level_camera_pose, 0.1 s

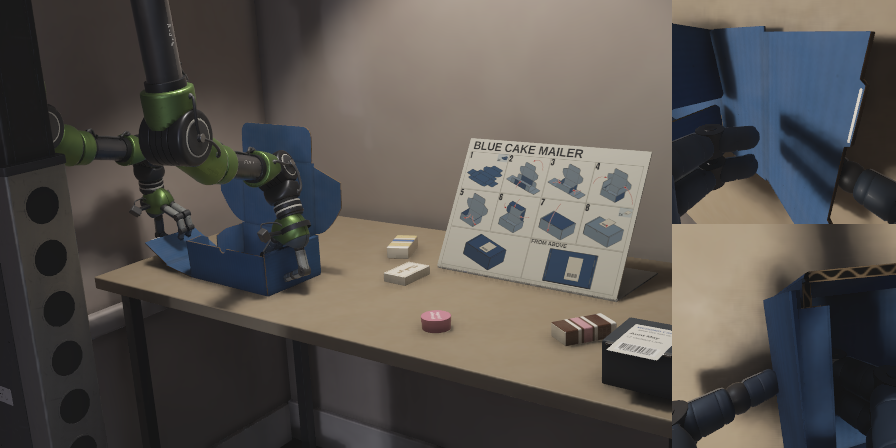R -158 623 1841, -23 97 7, -72 -21 66, 4, tips 0 -11 127, 12 10 129, -12 10 129. L -419 599 2111, 46 84 -29, -59 54 60, 35, tips 0 26 129, 12 -25 131, -12 -25 131. Base. Camera 1423, -2 26 96, 100 7 0
R460656710477597507428479566004t500500500i500500500m500500500 L395650778546584471441554560035t500500500i500500500m500500500 B500500500

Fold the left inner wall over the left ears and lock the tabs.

R460656710477597507428479566000t500511494i500492496m500492496 L396647777547583471441554560034t500499500i500499501
